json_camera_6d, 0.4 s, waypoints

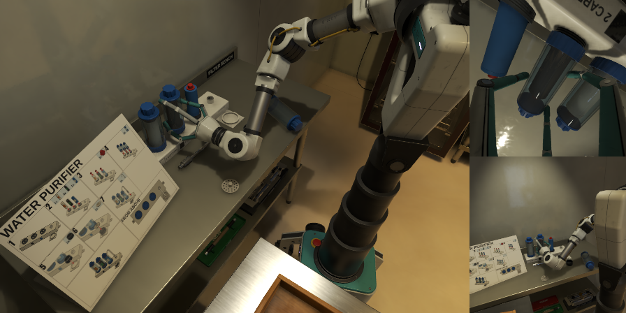R -221 -159 1138, -81 -45 37, -58 60 -54, 94, tips 0 -53 200, 47 25 199, -48 25 199. Base. Camera 884, 0 -67 -74
{"arm": {"position": [-0.221, -0.159, 1.138], "rotation": [-0.021, 0.658, 0.752, -0.584, 0.603, -0.544], "gripper": 0.094, "thumb": [0.000, -0.053, 0.200], "index": [0.047, 0.025, 0.199], "middle": [-0.048, 0.025, 0.199]}, "base": [0.000, 0.000, 0.000]}

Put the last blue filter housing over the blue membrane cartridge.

{"arm": {"position": [-0.221, -0.159, 1.139], "rotation": [-0.021, 0.659, 0.752, -0.584, 0.602, -0.544], "gripper": 0.107, "thumb": [0.000, -0.060, 0.200], "index": [0.052, 0.029, 0.200], "middle": [-0.051, 0.029, 0.199]}, "base": [0.000, 0.000, 0.000]}
